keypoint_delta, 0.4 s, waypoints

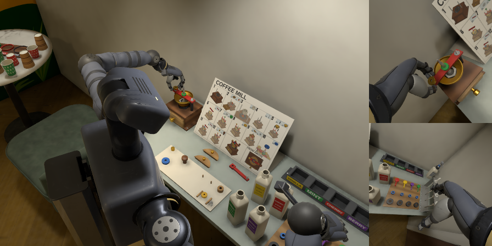R 337 800 384, 0 100 0, 91 0 41, 96, tips 15 -12 123, 21 106 124, 4 106 125, -13 107 122, -28 104 102. L -58 972 1264, 0 100 0, -91 0 -42, 27, tips 14 -26 124, 24 -69 126, 7 -68 125, -9 -42 60, -22 -41 54. Base. Camera 1939, -1 70 72, 100 1 0

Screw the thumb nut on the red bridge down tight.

R500500500500500500500499500 L501499500512500477487500521t501501500i500500500m500500500r500502505l501502504 B500500500
